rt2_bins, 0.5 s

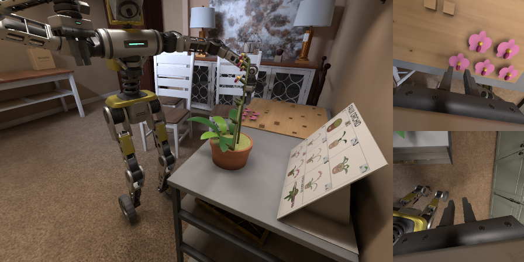R 304 -279 1166, 15 0 -99, 49 -87 7, 19. L 352 635 837, 0 -1 -100, 34 -94 1, 26. Base. Camera 1018 -420 1244, -66 59 -46, 66 75 0

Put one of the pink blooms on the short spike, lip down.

0 128 128 128 128 128 128 210 128 129 118 128 128 128 196 128 128 128
